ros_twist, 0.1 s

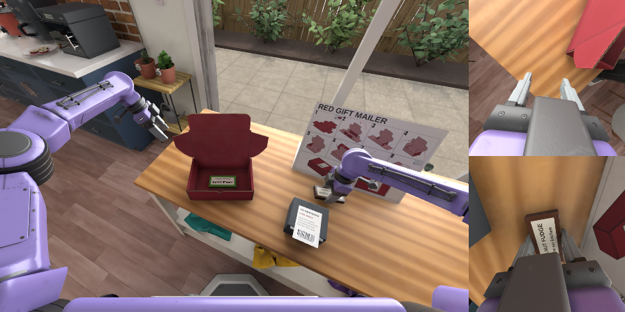R 458 -380 13, 0 0 -100, 98 -21 0, 53. L 650 288 171, 1 -38 -92, -97 -21 8, 60. Base. Head 0 50. Camera 127 0 645, 64 0 -77, 0 -100 0

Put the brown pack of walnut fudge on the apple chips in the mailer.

right_twist: {linear: {x: 0.000, y: 0.000, z: 0.130}, angular: {x: 0.00, y: 0.00, z: 0.04}}
right_gripper: {position: 0.050}
left_twist: {linear: {x: 0.000, y: 0.000, z: 0.000}, angular: {x: 0.00, y: 0.00, z: 0.00}}
left_gripper: {position: 0.060}
cmd_vel: {linear: {x: 0.000, y: 0.000}, angular: {z: 0.00}}
head: {pan: 0.00, tilt: 0.00}
